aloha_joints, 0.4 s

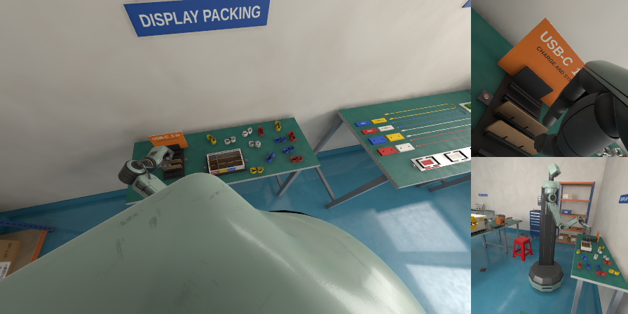R joints -111 20 94 -42 -89 38, 6 592 877, 27 2 -96, 48 86 16, 4, tips 20 39 149, 21 73 150, 8 53 89, -13 48 79. Torso joints 632. Base. Head 56 59. Camera 67 57 1597, 29 43 -85, 83 -56 0
[-1.935, 0.354, 1.639, -0.728, -1.555, 0.657, 0.04, 0.020, 0.039, 0.149, 0.021, 0.073, 0.150, 0.008, 0.053, 0.089, -0.013, 0.048, 0.079, 0.632, 0.000, 0.000, 0.000, 0.972, 1.024]

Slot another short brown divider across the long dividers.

[-1.942, 0.366, 1.587, -0.751, -1.548, 0.710, 0.04, 0.020, 0.039, 0.149, 0.021, 0.073, 0.150, 0.008, 0.053, 0.089, -0.013, 0.048, 0.079, 0.632, 0.000, 0.000, 0.000, 0.971, 1.024]
